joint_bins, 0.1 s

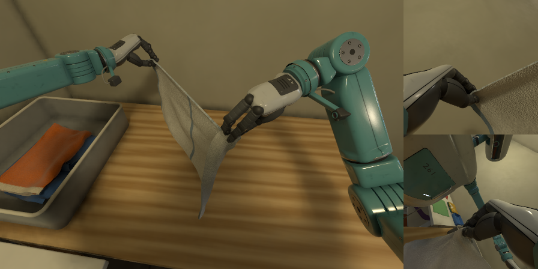R joints 60 16 -25 98 111 -97 -60, 394 -27 333, -9 56 -83, -59 64 50, 0, tips 16 39 125, 22 51 126, 5 49 125. L joints 95 51 -93 79 8 4 88, 710 224 332, 60 -45 -66, -61 27 -74, 0, tips 15 -36 125, 22 -51 126, 5 -48 125. Torso joints 300. Base. Head 6 46. Camera 151 8 577, 69 7 -72, 10 -99 0

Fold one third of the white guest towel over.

128 128 128 128 128 128 128 0 128 128 128 128 128 128 128 128 128 128 128 128 128 128 128 128 0 128 128 128 128 128 128 128 128 128 128 128 128 128 128 128
